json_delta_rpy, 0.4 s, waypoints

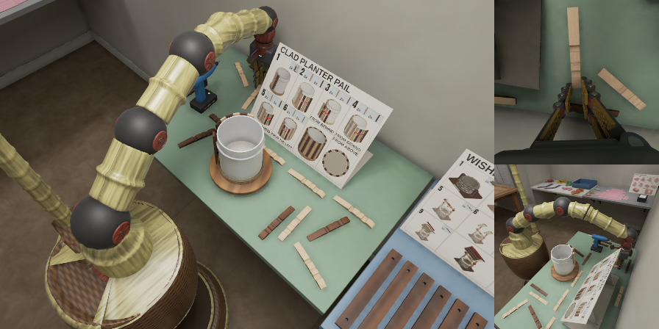R 813 203 21, 0 0 -100, -22 98 0, 19. Base. Camera 23 -472 1001, 40 38 -83, 69 -72 0

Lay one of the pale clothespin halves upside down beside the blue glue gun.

{"arm": {"position": {"x": -9.0, "y": 1.7, "z": 30.0}, "rotation": {"roll": -0.1, "pitch": -0.5, "yaw": 1.0}, "grip": 0.13}}
